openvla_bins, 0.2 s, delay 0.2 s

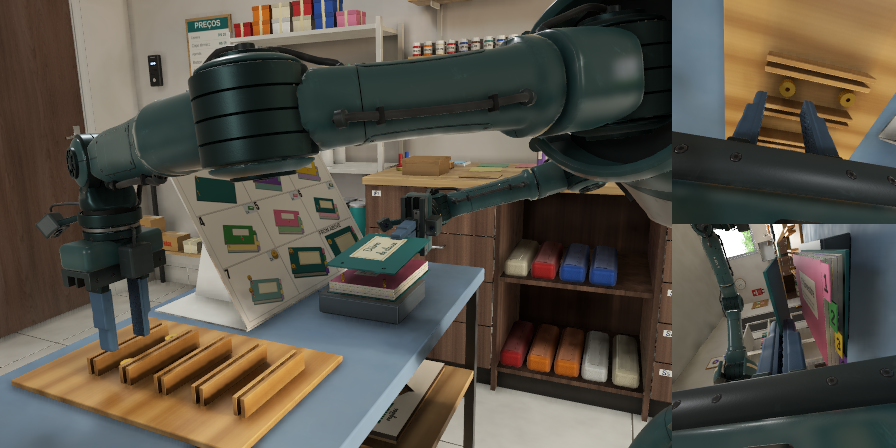R 109 26 957, -46 27 -84, 5 96 28, 2. L -255 132 663, 4 98 20, 47 -20 86, 38. Base. Camera 322, -3 -98 -22

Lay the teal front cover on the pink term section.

128 128 128 128 128 128 0 128 128 128 128 128 128 88 128 128 128
